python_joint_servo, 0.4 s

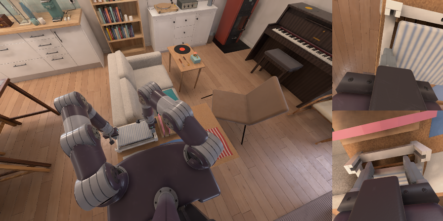R joints -27 67 16 89 -5 9 122, 398 -24 90, -1 -2 -100, -100 0 1, 72. L joints 13 74 -2 108 35 -1 -48, 400 270 92, 0 1 -100, 0 -100 -1, 0. Torso joints 865. Base. Camera 9 -19 966, 50 -16 -85, -30 -95 0
right.servo_j([-0.463, 1.163, 0.281, 1.559, -0.096, 0.161, 2.127])
right.gripper.move(0.072)
left.servo_j([0.229, 1.293, -0.033, 1.890, 0.604, -0.013, -0.834])
left.gripper.move(0.000)
torso.move(0.865)
base.move(0.000, 0.000, 0.000)

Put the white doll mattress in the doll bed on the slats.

right.servo_j([-0.461, 1.171, 0.273, 1.550, -0.042, 0.159, 2.070])
left.servo_j([0.219, 1.333, -0.101, 1.905, 0.586, 0.012, -0.809])
